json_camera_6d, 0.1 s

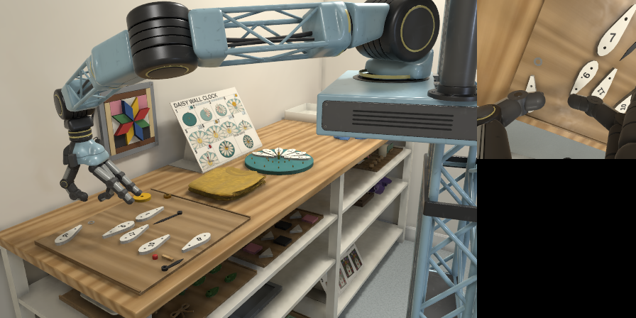R -409 114 1212, 7 95 31, 98 -1 -19, 32, tips 0 -28 158, 30 122 159, 0 27 161, -30 125 157. Base. Camera 583, -3 -95 -32
{"arm": {"position": [-0.409, 0.114, 1.212], "rotation": [0.177, -0.320, 0.931, 0.981, -0.014, -0.192], "gripper": 0.032, "thumb": [0.000, -0.028, 0.158], "index": [0.030, 0.122, 0.159], "middle": [0.000, 0.027, 0.161], "ring": [-0.030, 0.125, 0.157]}, "base": [0.000, 0.000, 0.000]}

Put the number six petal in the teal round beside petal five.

{"arm": {"position": [-0.458, 0.137, 1.178], "rotation": [0.254, -0.310, 0.916, 0.965, 0.017, -0.262], "gripper": 0.032, "thumb": [0.000, -0.028, 0.158], "index": [0.030, 0.126, 0.155], "middle": [0.000, 0.027, 0.161], "ring": [-0.030, 0.125, 0.157]}, "base": [0.000, 0.000, 0.000]}
